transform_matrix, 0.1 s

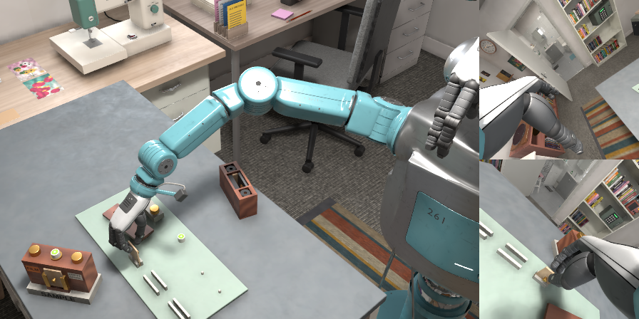R 618 -563 78, 1 0 -100, 99 -14 1, 11, tips 15 34 125, 24 60 126, 7 59 126. L 437 7 613, 11 0 -99, -99 0 -11, 96, tips 15 12 123, 21 -106 124, 4 -106 125. Base. Camera 1042 165 1048, -56 -50 -66, -67 75 -1
right matrix: 0.144 0.989 0.014 0.618 0.990 -0.144 0.000 -0.563 0.002 0.014 -1.000 0.078; gripper: 0.011; thumb: 0.015 0.034 0.125; index: 0.024 0.060 0.126; middle: 0.007 0.059 0.126
left matrix: -0.003 -0.994 0.111 0.437 -1.000 0.003 0.000 0.007 0.000 -0.111 -0.994 0.613; gripper: 0.096; thumb: 0.015 0.012 0.123; index: 0.021 -0.106 0.124; middle: 0.004 -0.106 0.125
base: 0.000 0.000 0.000

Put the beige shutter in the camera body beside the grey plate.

right matrix: 0.143 0.990 0.015 0.617 0.990 -0.143 0.000 -0.562 0.002 0.015 -1.000 0.073; gripper: 0.001; thumb: 0.015 0.038 0.125; index: 0.024 0.054 0.126; middle: 0.007 0.053 0.126
left matrix: -0.004 -0.994 0.111 0.437 -1.000 0.004 0.000 0.007 0.000 -0.111 -0.994 0.614
